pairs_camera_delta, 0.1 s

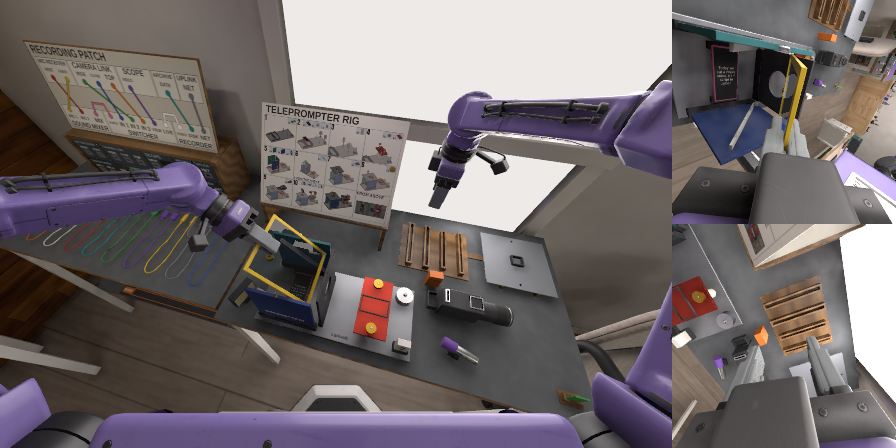R 260 -74 630, 0 62 79, 40 -72 56, 54. L -147 52 559, 68 58 44, 68 -31 -66, 8. Base. Head 0 52. Camera 1530, 0 -62 -78

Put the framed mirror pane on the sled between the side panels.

R: position x=+60 y=+28 z=+22 rotation rx=+0.0 ry=-0.9 rz=-1.2 | L: position x=+0 y=+21 z=+26 rotation rx=+0.1 ry=-0.1 rz=+0.0 grip=-8 | base forward=+0 left=+0 turn_left=+0.0
